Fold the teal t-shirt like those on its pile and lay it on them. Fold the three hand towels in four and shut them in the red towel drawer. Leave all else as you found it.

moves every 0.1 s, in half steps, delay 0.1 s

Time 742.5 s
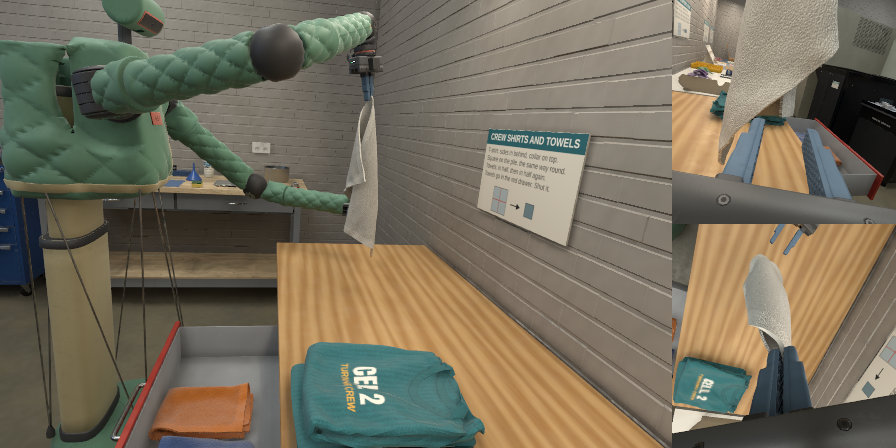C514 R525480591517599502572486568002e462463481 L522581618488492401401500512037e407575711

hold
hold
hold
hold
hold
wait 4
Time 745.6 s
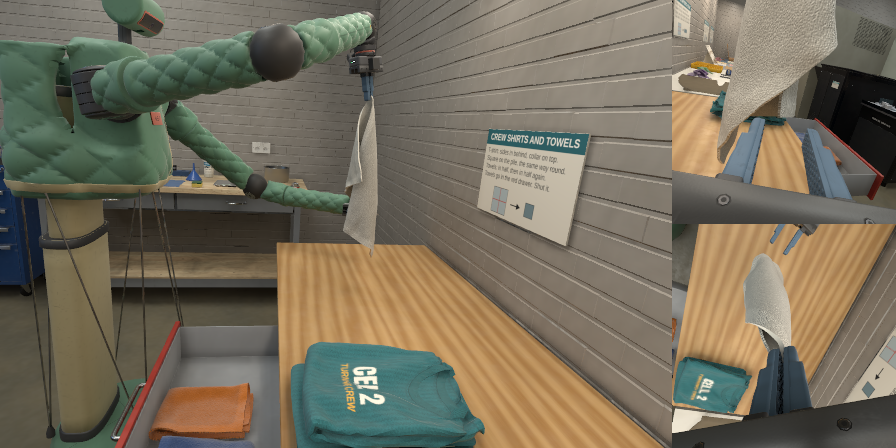C514 R525480591517599502572486568002e462463481 L522581618488492401401500512037e407575711

hold
hold
hold
hold
hold
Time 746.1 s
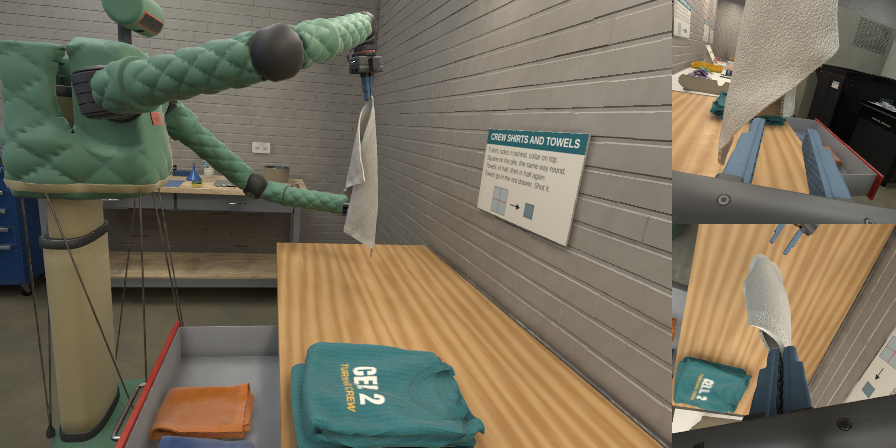C514 R525480591517599502572486568002e462463481 L522581618488492401401500512037e407575711

hold
hold
hold
hold
hold
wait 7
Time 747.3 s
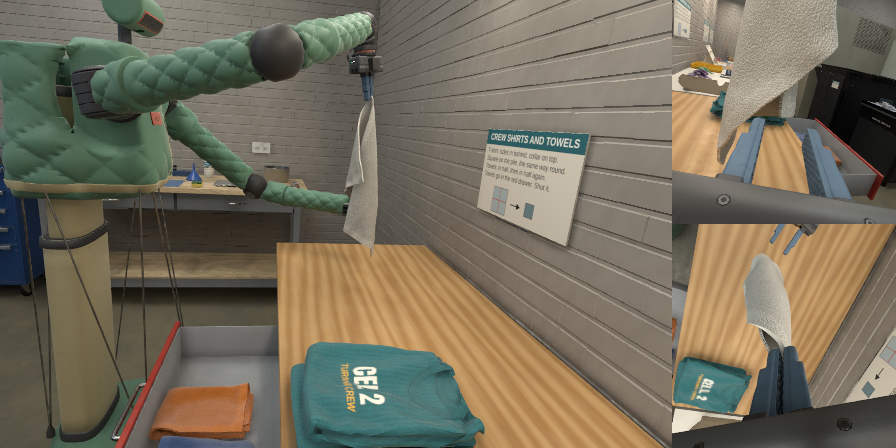C514 R525480591517599502572486568002e462463481 L522581618488492401401500512037e407575711

hold
hold
hold
hold
hold
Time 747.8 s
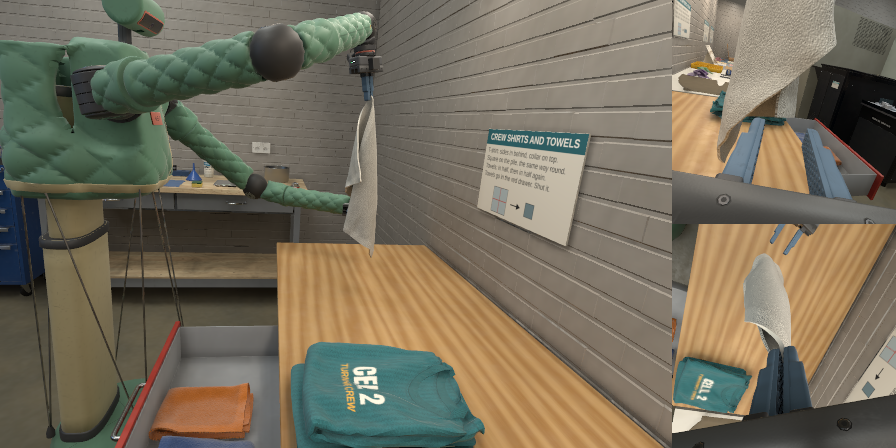C514 R525480591517599502572486568002e462463481 L522581618488492401401500512037e407575711

hold
hold
L493504481496500501503
L490510463492500501496
L488510453490500502500
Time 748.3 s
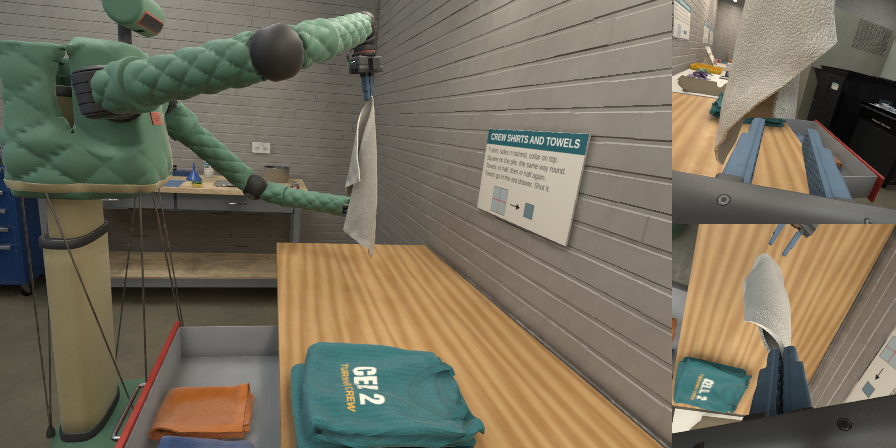C514 R525480591517599502572486568002e462463481 L522582615488490401401500512039e407576711

L491502455490500502500e515512457
L490496453492500501500
L491488457494500499500
L491486457494500499500
L492486461494500501500
